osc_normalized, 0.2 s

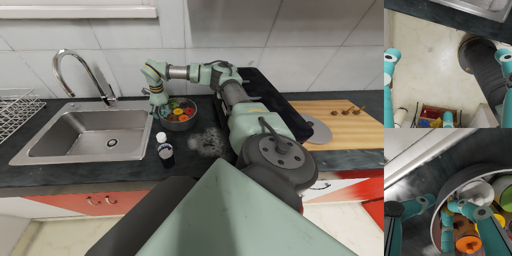R 542 -337 70, 0 0 -100, -26 -97 0, 15, tips 0 -30 146, 8 4 146, -8 4 146. L 521 191 435, 0 0 -100, 0 -100 0, 142, tips 0 82 147, 71 -41 147, -71 -41 147. Base. Head -48 48. Camera 79 -60 539, 45 -50 -75, -74 -67 0

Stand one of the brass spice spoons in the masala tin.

[0.000, 0.001, -0.007, 0.000, 0.000, 0.000, 0.81, 0.000, 0.000, 0.000, 0.000, 0.000, 0.000, 0.000, 0.000, 0.000, 0.000, 0.000, 0.000, 0.000, 0.000, 0.000, -1.00, 0.000, 0.000, 0.000, 0.000, 0.000, 0.000, 0.000, 0.000, 0.000, 0.000, 0.000, 0.000, 0.000, 0.000]
